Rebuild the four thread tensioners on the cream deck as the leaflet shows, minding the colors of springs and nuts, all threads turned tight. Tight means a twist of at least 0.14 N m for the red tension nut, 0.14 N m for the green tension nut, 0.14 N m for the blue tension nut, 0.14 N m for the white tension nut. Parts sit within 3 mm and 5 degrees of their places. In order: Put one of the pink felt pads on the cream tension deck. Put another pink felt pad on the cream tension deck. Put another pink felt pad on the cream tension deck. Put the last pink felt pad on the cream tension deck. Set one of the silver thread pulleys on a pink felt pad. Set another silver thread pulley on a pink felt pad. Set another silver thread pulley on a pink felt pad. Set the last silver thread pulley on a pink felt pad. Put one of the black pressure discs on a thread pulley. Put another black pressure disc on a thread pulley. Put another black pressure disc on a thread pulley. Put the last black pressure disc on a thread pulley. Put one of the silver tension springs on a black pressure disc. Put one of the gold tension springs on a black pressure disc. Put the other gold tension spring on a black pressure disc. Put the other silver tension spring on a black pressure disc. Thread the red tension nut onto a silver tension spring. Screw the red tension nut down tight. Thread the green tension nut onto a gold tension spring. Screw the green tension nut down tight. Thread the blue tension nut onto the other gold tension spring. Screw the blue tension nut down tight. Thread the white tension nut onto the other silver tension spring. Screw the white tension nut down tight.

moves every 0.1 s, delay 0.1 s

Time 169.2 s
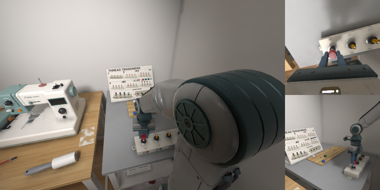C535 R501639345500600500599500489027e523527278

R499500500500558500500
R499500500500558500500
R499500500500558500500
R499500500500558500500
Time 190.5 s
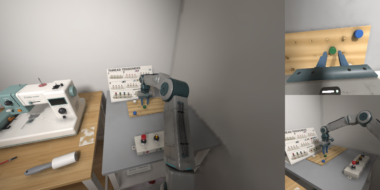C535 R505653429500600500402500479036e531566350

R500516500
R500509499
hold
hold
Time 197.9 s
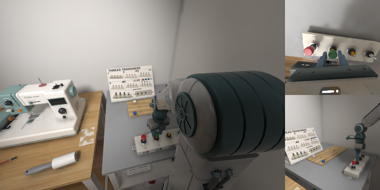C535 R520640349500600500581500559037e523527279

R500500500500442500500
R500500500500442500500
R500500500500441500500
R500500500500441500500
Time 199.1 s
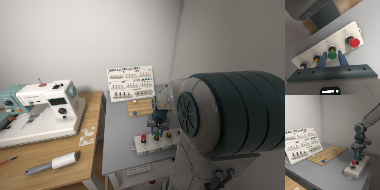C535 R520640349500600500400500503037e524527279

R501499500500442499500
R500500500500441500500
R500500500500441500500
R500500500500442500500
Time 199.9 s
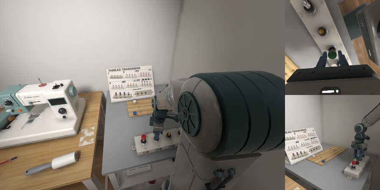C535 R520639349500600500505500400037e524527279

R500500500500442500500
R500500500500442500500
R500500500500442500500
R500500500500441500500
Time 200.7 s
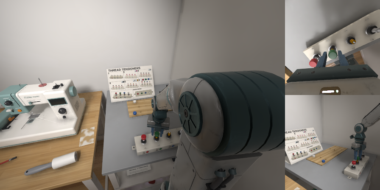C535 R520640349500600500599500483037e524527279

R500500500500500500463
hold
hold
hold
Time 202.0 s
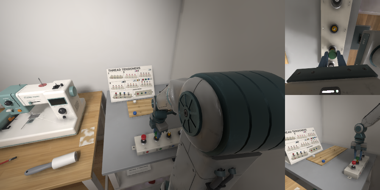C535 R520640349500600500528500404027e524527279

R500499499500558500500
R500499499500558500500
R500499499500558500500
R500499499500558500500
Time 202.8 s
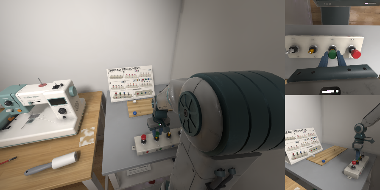C535 R520640349500600500401500489027e524527279

R500499499500558500500
R499499499500558500500
R499499499500558500500
R499499499500558500500
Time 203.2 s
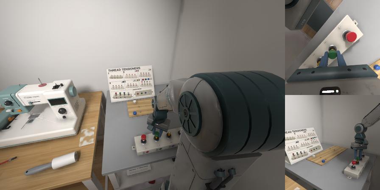C535 R520640349500600500418500557027e524527279

R499499499500558500500
R499499499500558500500
R499499499500558500500
R499499499500558500500
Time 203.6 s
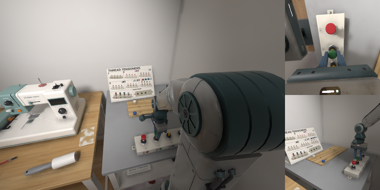C535 R520640349500600500486500599027e524527279

R499499499500558501500
R499499499500557501500
R499499499500557500500e496500500
R499499500499554500500
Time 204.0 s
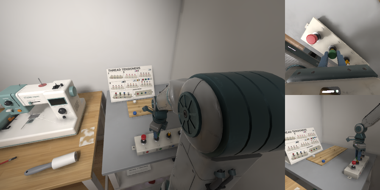C535 R520640349501600500569499572027e524527279

R499499500500538501500
R499499500500517500500
hold
hold
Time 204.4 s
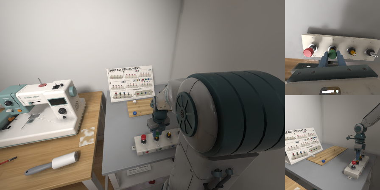C535 R520640349501600500593499536027e523527279

R499499500500499501510
R499499500500499501509
hold
hold
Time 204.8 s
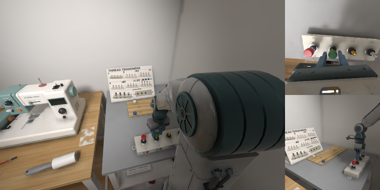C535 R520640349500600500593500537037e523527279

R500500500500496500500
R500500500500477500500
R501500500500456500500
R501500500500445500500
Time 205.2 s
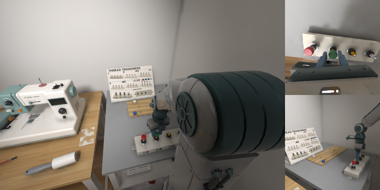C535 R520640349500600500588500548036e523527279

R500500500500443500500
R499500500500442500500
R500500500500442500500
R500500500500442500500
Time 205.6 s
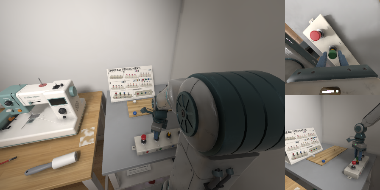C535 R520640349500600500517500599036e524527279

R500500499500442500500
R500500500500442500500
R500499500500442500500
R500499500500442500500
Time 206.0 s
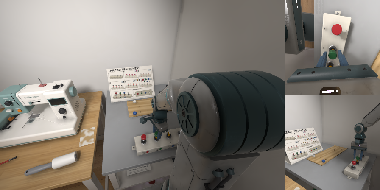C535 R520640349500600500439500580036e524527279

R500500500500442500500
R500500500500442500500
R501500500500442500500
R500500500500442500500
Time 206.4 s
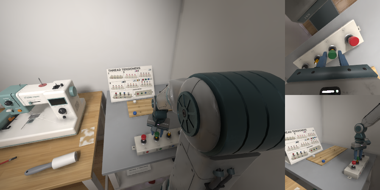C535 R520640349500600500400500510036e524527279

R500500500500442500500
R500500500500442500500
R500500500500442500500
R500500500500442500500
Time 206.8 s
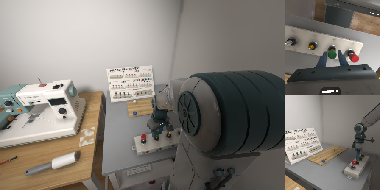C535 R520640349500600500425500434036e524527279

R500500500500442500500
R500500500501442500500
R500500500501442500500
R501500500500442500500
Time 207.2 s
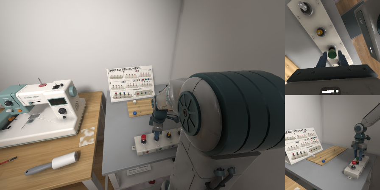C535 R520640349500600500498500400036e524527279

R500500500500442500500
R500500500500442500500
R500500500500442500500
R500500500500442500500
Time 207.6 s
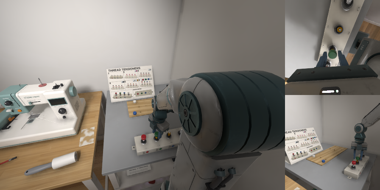C535 R520640349500600500572500430036e524527280

R500500500500446500500
R500499499501465500500
hold
R500500500500498500500
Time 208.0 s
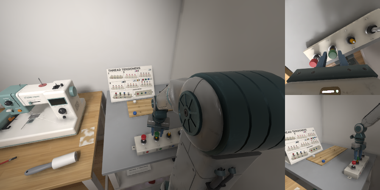C535 R520640349500600500599500483036e524527279

R500500501500500500464
hold
R500500500500500500500
hold
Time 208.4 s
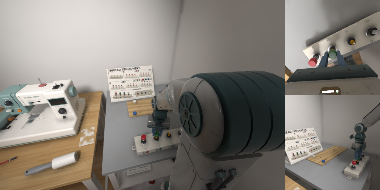C535 R520640349500600500599500485027e524527279

R500500500500504500500
R500500500500523500500
R500500500500544500500
R500500500500555500500
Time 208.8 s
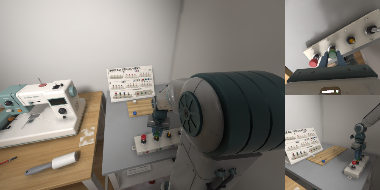C535 R520640349500600500596500473027e524527279

R500500500500557500500
R500500500500558500500
R500500500500558500500
R500500500500558500500
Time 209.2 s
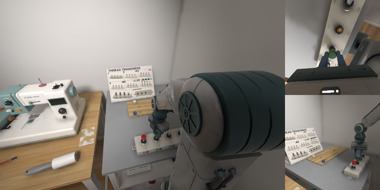C535 R520640349500600500539500408027e524527279

R500500500500558500500
R500500499500558500500
R500500499500558500500
R500500499500558500500
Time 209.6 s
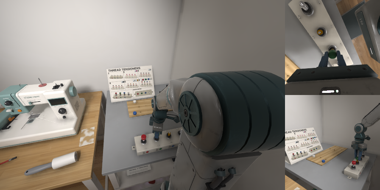C535 R520640349500600500459500409027e524527279

R500500499500558500500
R500500499500558500500
R500499499500558500500
R500499499500558500500
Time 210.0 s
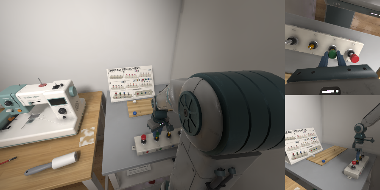C535 R520640349500600500405500467027e524527279

R500499499500557500500
R500499499500557500500
R499499499500558500500
R499499499500558500500
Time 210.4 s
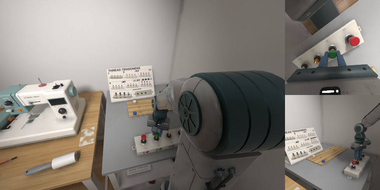C535 R520640349500600500411500546027e524527279

R499499499500558500500
R499499499500558500500
R499499499500558500500
R499499499500558500500e496500499
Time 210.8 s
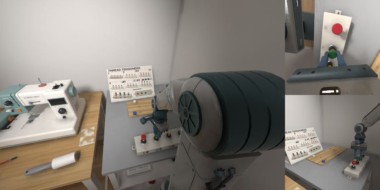C535 R520640349500600500474500597027e524527279

R499499499500558500500
R499499499500561500500
R499499499500560500500
R499499500500558500500
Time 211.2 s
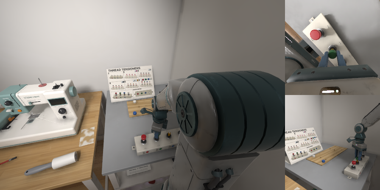C535 R520640349501600500553500585027e523527279

R499499500500554500500
R499499500500535500500
R499499500500514500500
hold
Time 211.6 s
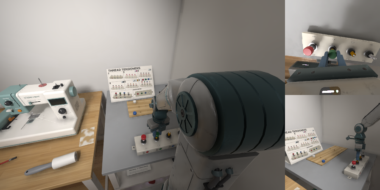C535 R520640349501600500591499541027e523527279

hold
R499499500500500501510
R499499500500500501509
hold
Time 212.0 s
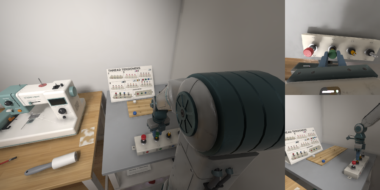C535 R520640349500600500593500538037e523527279

R500500500500499500500
R500500500500496500500
R500500500500477500500
R500500500500456500500
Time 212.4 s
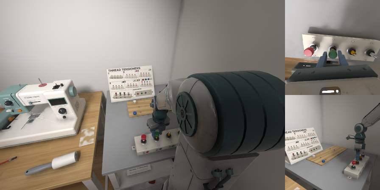C535 R520640349500600500592500540036e523527279

R500500500500444500500
R500500500500443500500
R501500500500443500500
R500500500500442500500
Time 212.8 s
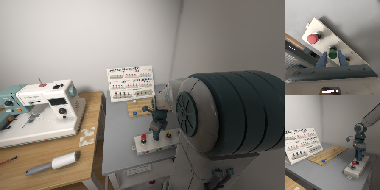C535 R520640349500600500545500589036e523527279

R500500500500442500500
R500500500500442500500
R500500500500442500500
R500500500500442500500
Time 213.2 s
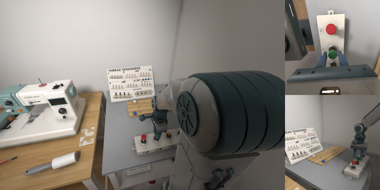C535 R520640349500600500456500590036e524527279

R500500500500442500500
R500500500500442500500
R500500500500443500500
R500500500500443500500
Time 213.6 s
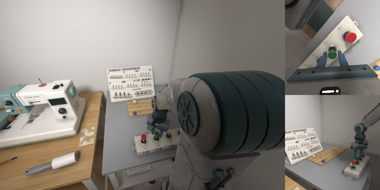C535 R520640349500600500404500529036e524527279

R500500500500442500500
R501499500500442500500
R500499500500442500500
R500500500500442500500
